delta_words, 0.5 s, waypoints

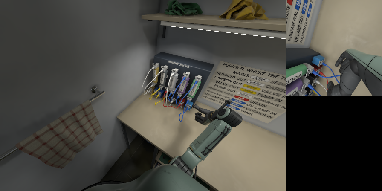R 376 570 454, -41 35 84, 47 87 -14, 38, tips 20 17 139, 20 96 140, 8 52 90, -13 49 79. Base. Head -54 43. Camera 756, 0 68 73, 100 0 0

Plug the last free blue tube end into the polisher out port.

done
